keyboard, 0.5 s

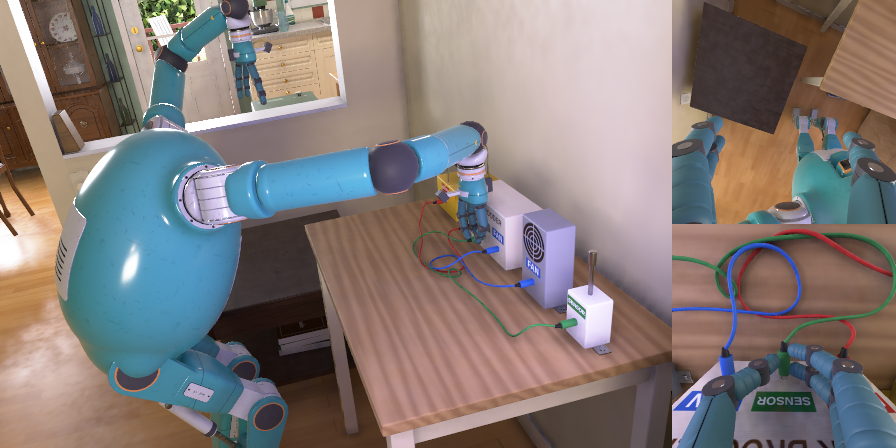R 240 616 1165, 2 100 0, -25 1 97, 7, tips 0 -12 145, 12 12 146, -12 12 146. L -274 309 1558, 0 100 0, 49 0 -87, 126, tips 0 75 145, 12 -74 147, -12 -74 147. Base. Camera 665, -6 42 90, 99 13 0

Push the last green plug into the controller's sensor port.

R> d2 w1 x7 thumb 0 8 -5 index 0 -5 -4 middle 0 -6 -3
